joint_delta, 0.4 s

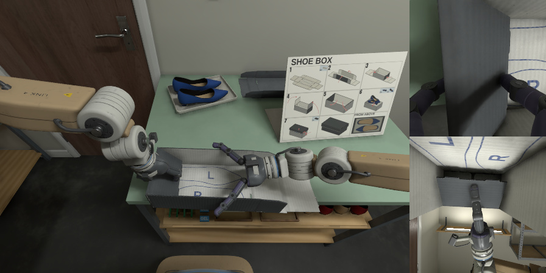R joints 62 39 -102 95 -3 25 -40, 356 -18 888, 1 96 -28, -100 0 -2, 126, tips 0 -101 126, 0 104 127. L joints 90 20 -105 111 -68 -17 -91, 363 124 850, 18 -13 -98, -2 -99 13, 56, tips 0 35 145, 0 -38 146. Torso joints 503. Base. Head 0 50. Camera 97 0 1368, 64 0 -77, 0 -100 0

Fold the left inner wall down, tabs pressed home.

R481494500475509525501500t500501501i500501498 L505451469469478503524451t500478495i500531493 T501 B500500500 E499500
